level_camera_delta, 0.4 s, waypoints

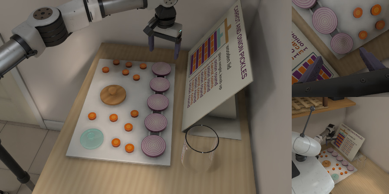R 63 605 764, 1 100 0, -88 1 48, 90. Base. Camera 717, 0 75 66, 100 1 0

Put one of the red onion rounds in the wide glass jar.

R495583500500490500500
